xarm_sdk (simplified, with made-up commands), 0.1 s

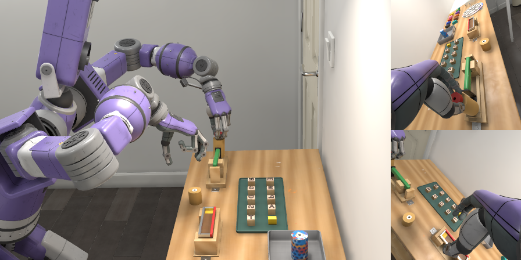R 439 -69 203, 0 0 -100, 95 32 0, 60, tips 15 9 125, 24 84 125, 6 84 125, -10 40 66. L 504 291 110, 0 1 -100, -44 90 1, 18, tips 16 -30 124, 23 -61 125, 6 -65 125, -10 -44 56. Base. Camera 614 -1276 796, -11 91 -39, 99 8 -8
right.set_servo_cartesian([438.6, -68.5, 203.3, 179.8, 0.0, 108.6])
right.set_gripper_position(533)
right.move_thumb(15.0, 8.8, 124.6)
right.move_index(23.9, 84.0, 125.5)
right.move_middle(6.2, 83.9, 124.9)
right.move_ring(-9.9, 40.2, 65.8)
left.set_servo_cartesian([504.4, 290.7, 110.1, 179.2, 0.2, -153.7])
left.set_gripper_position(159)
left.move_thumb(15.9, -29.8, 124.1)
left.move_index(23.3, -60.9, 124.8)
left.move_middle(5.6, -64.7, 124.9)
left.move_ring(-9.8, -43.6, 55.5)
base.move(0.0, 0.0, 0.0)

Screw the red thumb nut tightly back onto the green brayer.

right.set_servo_cartesian([439.1, -68.5, 202.9, 179.8, 0.0, 108.6])
right.set_gripper_position(530)
right.move_thumb(15.0, 9.5, 124.6)
right.move_index(23.9, 84.2, 125.5)
right.move_middle(6.3, 84.0, 124.9)
right.move_ring(-9.9, 40.2, 65.9)
left.set_servo_cartesian([505.7, 290.0, 110.1, 179.8, -0.2, -181.7])
left.set_gripper_position(29)
left.move_thumb(13.2, -44.8, 119.8)
left.move_index(22.2, -54.0, 122.6)
left.move_middle(5.6, -57.4, 121.8)
left.move_ring(-9.8, -43.7, 55.5)
base.move(-0.2, -0.1, 0.0)
